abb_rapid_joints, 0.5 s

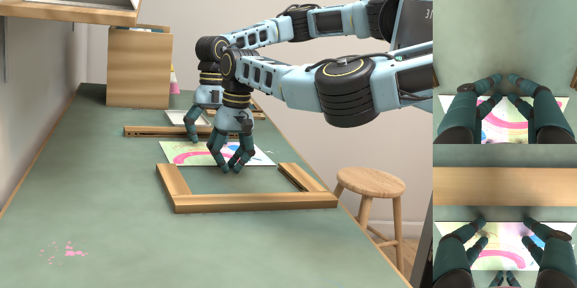R joints 68 64 -84 98 -93 73 24, 464 -292 19, -2 17 -99, -99 -15 -1, 59, tips 19 -38 131, 19 38 131, -19 38 131, -19 -38 131. L joints 65 -8 -82 64 -117 90 80, 438 -113 17, 0 1 -100, 99 15 0, 8, tips 19 12 131, 19 -12 131, -19 -12 131, -19 12 132. Torso joints 672. Base. Camera 641 898 396, -16 -94 -31, -99 13 10
T_ROB_R: MoveAbsJ [68.1,64.2,-84.2,97.6,-92.6,73.1,23.5], vmax, fine, tool0;
T_ROB_R: g_MoveTo 59.3;
T_ROB_R: Set_thumb [18.8,-37.9,130.8];
T_ROB_R: Set_index [18.6,37.6,131.0];
T_ROB_R: Set_middle [-18.6,37.7,131.3];
T_ROB_R: Set_ring [-18.6,-37.7,130.8];
T_ROB_L: MoveAbsJ [65.4,-8.5,-81.9,64.5,-117.1,89.7,79.8], vmax, fine, tool0;
T_ROB_L: g_MoveTo 7.7;
T_ROB_L: Set_thumb [18.7,11.9,131.0];
T_ROB_L: Set_index [18.6,-12.0,131.1];
T_ROB_L: Set_middle [-18.6,-11.5,131.3];
T_ROB_L: Set_ring [-18.6,12.4,131.7];
Set_torso [672.4];
Set_base [0.0,0.0,0.0];

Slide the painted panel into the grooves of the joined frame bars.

T_ROB_R: MoveAbsJ [69.9,63.2,-86.5,98.3,-91.9,72.7,24.5], vmax, fine, tool0;
T_ROB_R: g_MoveTo 63.0;
T_ROB_R: Set_thumb [18.7,-40.5,130.9];
T_ROB_R: Set_index [18.6,38.1,131.1];
T_ROB_R: Set_middle [-18.6,37.7,131.1];
T_ROB_R: Set_ring [-18.6,-38.1,130.8];
T_ROB_L: MoveAbsJ [65.6,-6.1,-81.2,68.6,-116.5,91.1,81.6], vmax, fine, tool0;
T_ROB_L: g_MoveTo 8.5;
T_ROB_L: Set_thumb [18.7,12.5,131.0];
T_ROB_L: Set_index [18.6,-12.2,131.2];
T_ROB_L: Set_middle [-18.6,-12.8,131.8];
T_ROB_L: Set_ring [-18.6,12.2,131.0];
Set_torso [671.4];
Set_base [0.0,-0.1,0.0];
